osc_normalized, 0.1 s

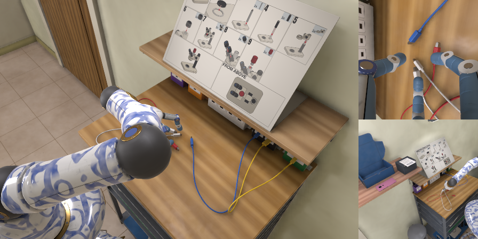R 503 126 915, 62 -14 -77, -75 18 -64, 45, tips 0 -30 147, 26 15 146, -26 15 146. Camera 259 -422 1655, 30 60 -75, 90 -44 0

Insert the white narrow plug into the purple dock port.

[0.025, 0.011, -0.014, -0.001, 0.007, -0.043, 0.54, 0.000, 0.035, 0.000, -0.029, -0.016, 0.000, 0.028, -0.016, 0.000]
